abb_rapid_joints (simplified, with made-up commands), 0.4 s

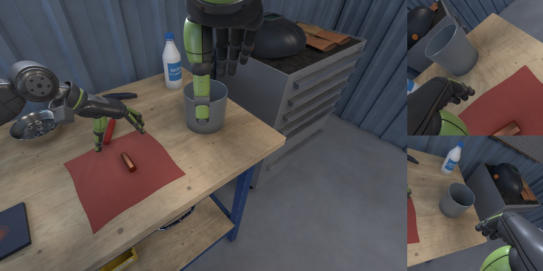R joints 136 12 -85 102 -80 95 -89, 359 44 347, 0 0 -100, 100 0 0, 96, tips 15 -12 123, 21 106 124, 4 106 125, -13 107 122, -28 104 102. L joints 66 70 -58 106 93 -65 -13, 476 288 106, 0 -1 -100, -71 71 0, 96, tips 15 12 123, 21 -106 124, 4 -106 125, -13 -107 122, -28 -104 102. Torso joints 428. Camera 104 14 502, 72 10 -69, 14 -99 0
T_ROB_R: MoveAbsJ [135.8,11.9,-85.1,102.3,-80.1,94.7,-88.8], v10, fine, tool0;
T_ROB_R: g_MoveTo 96.0;
T_ROB_R: Set_thumb [14.9,-12.0,123.1];
T_ROB_R: Set_index [21.1,105.6,124.2];
T_ROB_R: Set_middle [3.9,106.3,125.3];
T_ROB_R: Set_ring [-12.6,106.7,121.6];
T_ROB_R: Set_little [-28.2,104.3,102.2];
T_ROB_L: MoveAbsJ [66.2,69.8,-57.7,105.7,92.9,-65.2,-12.7], v10, fine, tool0;
T_ROB_L: g_MoveTo 96.0;
T_ROB_L: Set_thumb [15.0,12.0,123.1];
T_ROB_L: Set_index [21.1,-105.6,124.2];
T_ROB_L: Set_middle [4.0,-106.2,125.3];
T_ROB_L: Set_ring [-12.6,-106.9,121.5];
T_ROB_L: Set_little [-28.2,-104.4,102.2];
Set_torso [427.9];

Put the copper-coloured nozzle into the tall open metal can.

T_ROB_L: MoveAbsJ [65.0,70.4,-57.9,106.0,92.7,-63.9,-13.2], v30, fine, tool0;
T_ROB_L: g_MoveTo 88.8;
T_ROB_L: Set_thumb [15.0,1.0,124.1];
T_ROB_L: Set_index [21.1,-93.6,125.2];
T_ROB_L: Set_middle [4.0,-94.2,125.3];
T_ROB_L: Set_ring [-12.6,-94.9,121.5];
T_ROB_L: Set_little [-28.2,-95.4,107.2];
